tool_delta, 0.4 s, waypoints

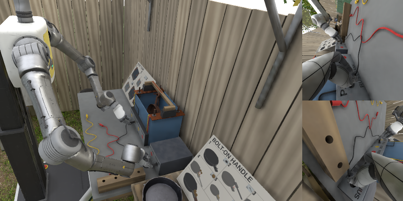R 74 866 735, 74 67 3, -34 34 87, 0, tips 17 43 135, 18 59 136, 7 48 71, -11 46 63. L -75 867 1096, 65 72 25, -36 0 93, 0, tips 18 -44 133, 18 -58 135, 7 -49 68, -11 -46 60. Base. Camera 918, 5 52 85, 100 -9 0

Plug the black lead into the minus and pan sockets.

R496501502500500500500t505537481i507466481m500500499r500500500 L491501504500499500500t505462480i509539476m500500500r500500500 B500500500
